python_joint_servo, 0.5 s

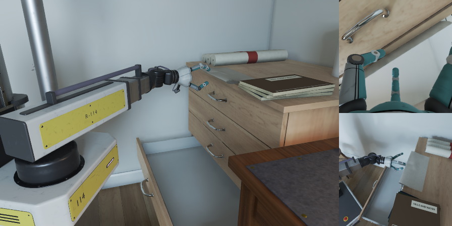R joints -77 61 61 -82 -39 55, 372 699 845, 78 62 -9, -24 42 88, 106, tips 0 -35 146, 98 57 126, -31 18 147. Torso joints 386. Camera 462 -471 1100, -20 91 -35, 98 21 -2
arm.servo_j([-1.338, 0.061, 0.061, -1.433, -0.672, 0.965])
arm.gripper.move(0.106)
arm.move_thumb(0.000, -0.035, 0.146)
arm.move_index(0.098, 0.057, 0.126)
arm.move_middle(-0.031, 0.018, 0.147)
torso.move(0.386)

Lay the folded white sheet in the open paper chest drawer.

arm.servo_j([-1.295, 0.073, 0.073, -1.424, -0.630, 0.954])
arm.move_index(0.097, 0.056, 0.127)
arm.move_middle(-0.031, 0.018, 0.146)
